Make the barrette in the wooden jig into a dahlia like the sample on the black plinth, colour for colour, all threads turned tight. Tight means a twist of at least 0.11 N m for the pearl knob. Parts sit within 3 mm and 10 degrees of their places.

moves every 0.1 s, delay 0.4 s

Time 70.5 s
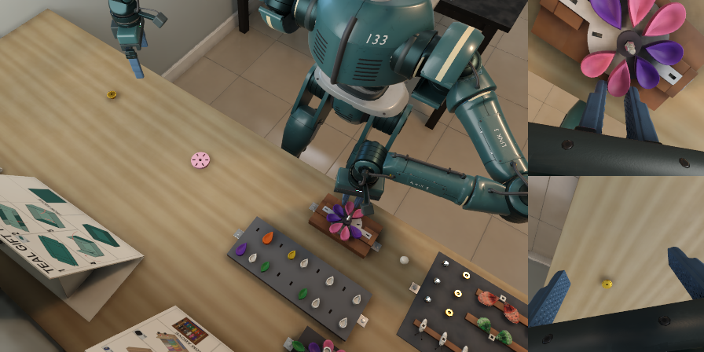C561 R419691449500600500507500400110e449653516 L560731361500600500403500524021e630669334

hold
L500500500500500500510
L500500500500500500505
hold
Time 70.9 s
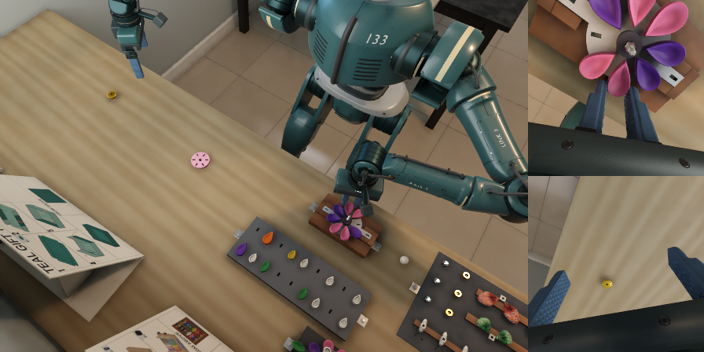C561 R419691449500600500507500400110e449653516 L560732361500600500403500524021e630669335

hold
hold
hold
L500496500
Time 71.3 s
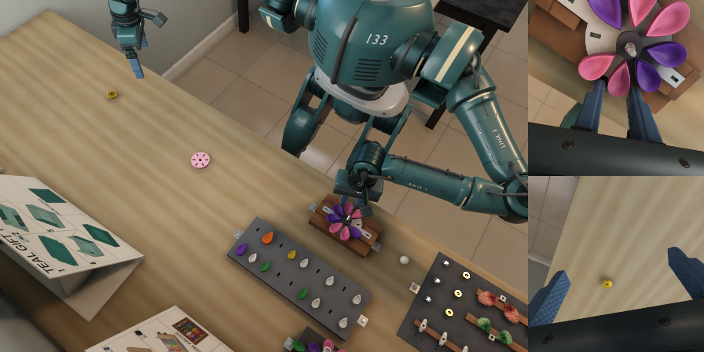C561 R419691449500600500507500400110e449653516 L560732361500600500403500524026e630670335

L500492501
L498488500
L494487498500501500500
L485490494500503500500
L476495489500504500503
L465499484500505500500
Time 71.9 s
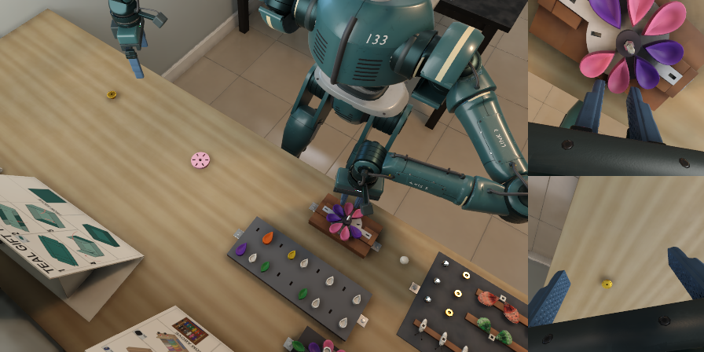C561 R419691449500600500507500400110e449653516 L560730362500600500403500524026e630669334

L456500480500506500500
L451500477500508500500e456498495
L448500476500508500500
L447500476500508501500
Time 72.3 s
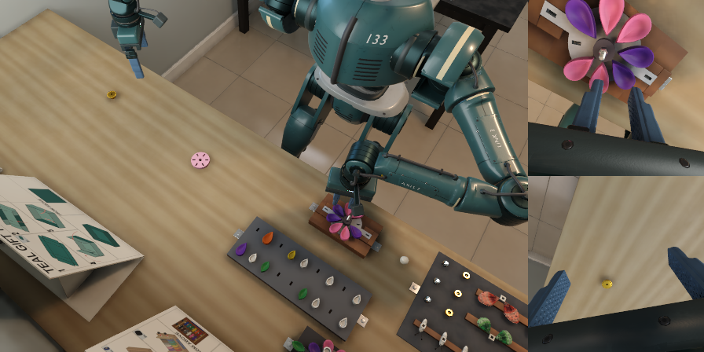C561 R419691449500600500507500400110e449653516 L552727358500600500404500528029e625668333

L448500476500508501500
L448500475499508501500
L447500475499508500500
L447500476499508500500
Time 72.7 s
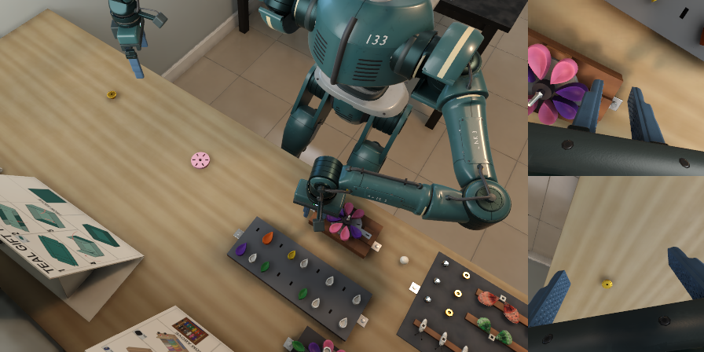C561 R419691449500600500507500400110e449653516 L532727349501600500407501538029e607668331

L448500476499508501500
L452500477499507501500
L457500479500507501500
L466501484499505501500
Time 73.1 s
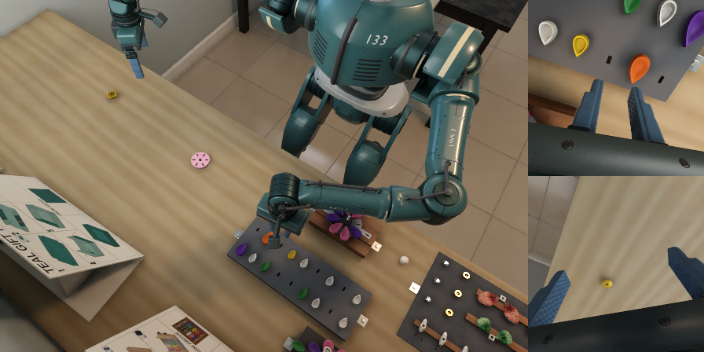C561 R419691449500600500507500400110e449653516 L507727338501600500413501550029e582668335

L476503488499504501500
L486507493
L493510496
L498510499
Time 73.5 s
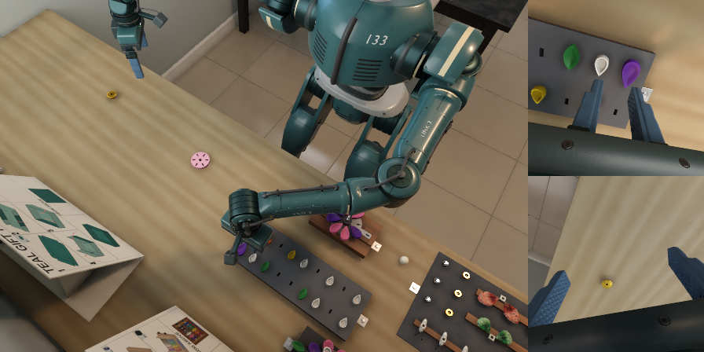C561 R419691449500600500507500400110e449653516 L490727330501600501418500558029e563667345

L500507499
L500504499
L500502499
hold
